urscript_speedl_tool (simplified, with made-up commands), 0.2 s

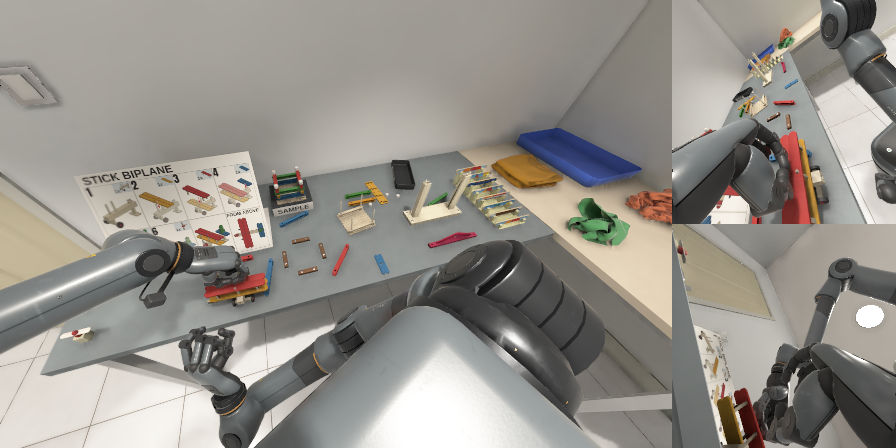R -276 535 162, -4 -22 98, -46 -86 -21, 15, tips 17 24 107, 26 68 109, 6 44 75, -13 40 66. L -257 519 267, 0 100 0, -84 0 -54, 0, tips 17 -39 107, 24 -50 109, 6 -44 69, -13 -41 61. Base. Camera 609, 0 75 66, 100 0 0

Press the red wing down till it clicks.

right: speedl(in_tool([0.000, 0.000, 0.000, 0.00, 0.00, 0.00]), a=5)
right: rq_move(214)
right: set_thumb([0.000, 0.000, 0.000])
right: set_index([0.000, 0.000, 0.000])
right: set_middle([0.000, 0.000, 0.000])
right: set_ring([0.000, 0.000, 0.000])
left: speedl(in_tool([-0.001, 0.000, 0.010, 0.00, 0.00, 0.00]), a=5)
left: rq_move(255)
left: set_thumb([0.000, 0.000, 0.000])
left: set_index([0.000, 0.000, 0.000])
left: set_middle([0.000, 0.000, 0.000])
left: set_ring([0.000, 0.000, 0.000])
set_base([0.000, 0.000, 0.00])
